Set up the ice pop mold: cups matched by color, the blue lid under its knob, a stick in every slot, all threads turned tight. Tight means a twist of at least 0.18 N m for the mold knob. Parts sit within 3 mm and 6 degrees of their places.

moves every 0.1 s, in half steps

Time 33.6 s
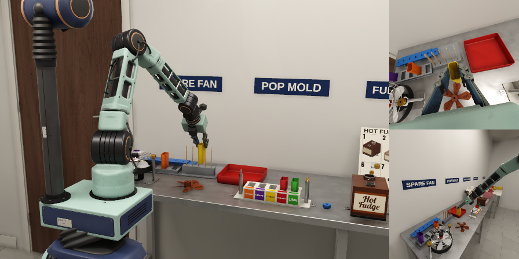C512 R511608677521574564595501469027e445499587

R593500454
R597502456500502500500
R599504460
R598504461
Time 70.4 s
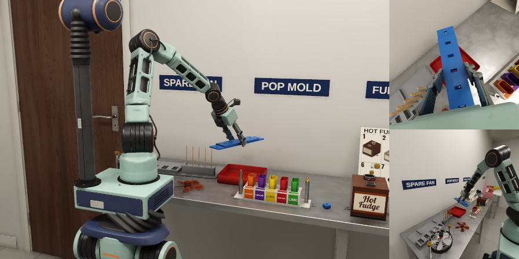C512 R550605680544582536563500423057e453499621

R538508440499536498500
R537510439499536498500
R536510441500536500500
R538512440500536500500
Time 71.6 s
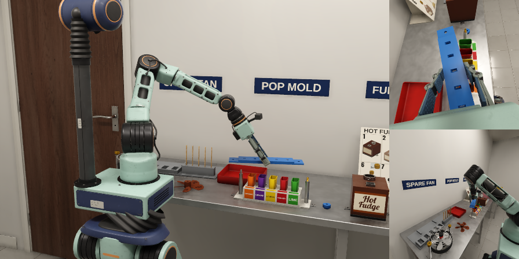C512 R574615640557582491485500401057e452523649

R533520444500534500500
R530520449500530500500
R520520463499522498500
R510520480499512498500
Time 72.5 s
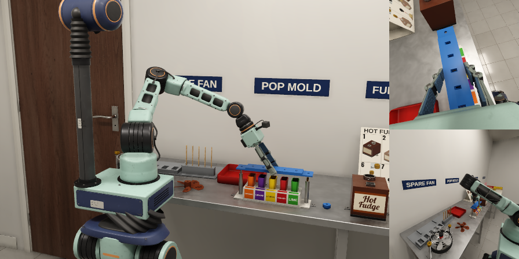C512 R580621630554582480465500406057e460535656

hold
R498502501500502500500
R497506502
R498508504
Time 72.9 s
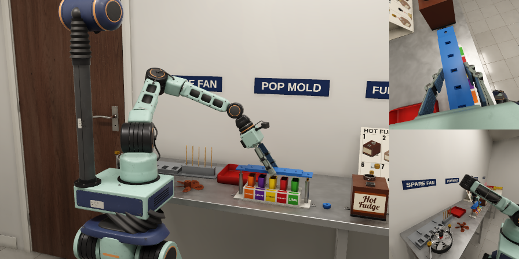C512 R580622630554582479464500407057e459536657

R498508501
R500510500
R500510500
R500510500
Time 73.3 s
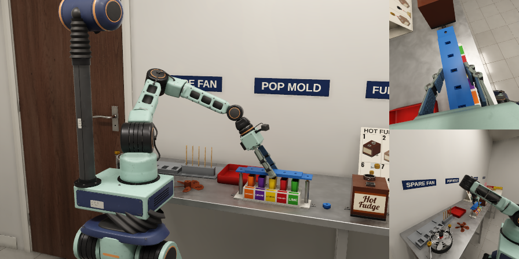C512 R580624630554582479464500407057e460537657

R499510498
R500512500
R498510501
R498510501
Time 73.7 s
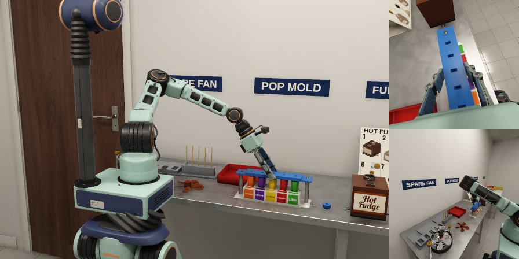C512 R580627630554581479464500407057e461538658

R498510501
R500508500
hold
R500500500
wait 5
R500500500500500500514
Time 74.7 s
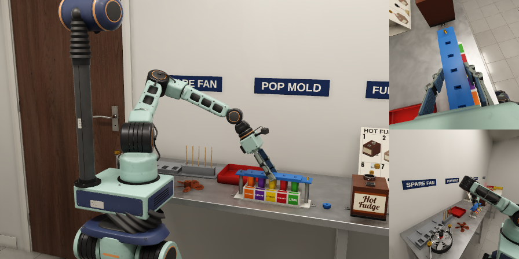C512 R579628630554581479464500407057e461538658

hold
hold
hold
hold
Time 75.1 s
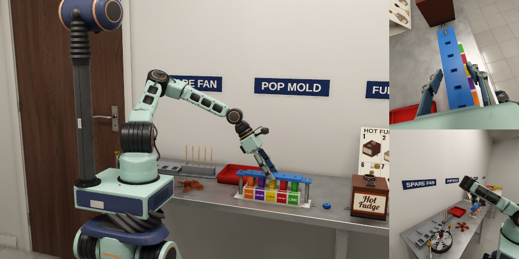C512 R579628630554581479464500407072e461538658

R499486498
R499468498
R500446500
R503428500
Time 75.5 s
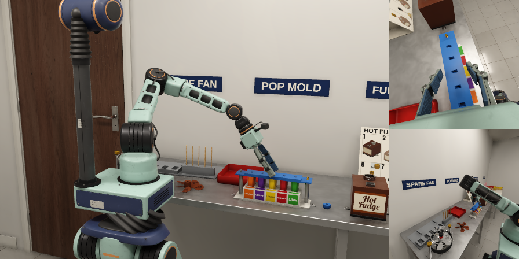C512 R579621630554581479464500407072e459536657

R500430500
R500444500
R500468500
R500488500
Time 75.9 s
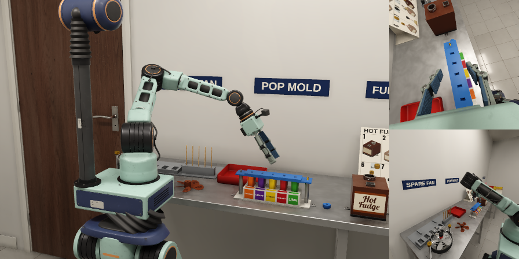C512 R579609630554581479464500407072e456532655

hold
hold
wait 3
R501500502
hold
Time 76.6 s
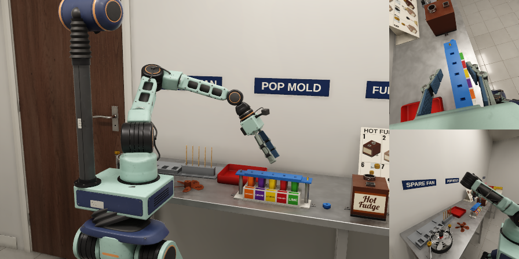C512 R579608630554581479464500407072e456532655

hold
hold
B496497500
B488492500
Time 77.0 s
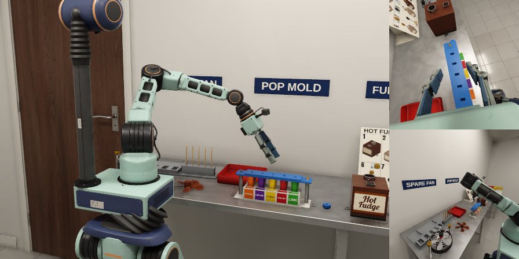C512 R580608630554581479464499407072e456532655

B477484500
R500500497 B468477500
B461472500
B456469500
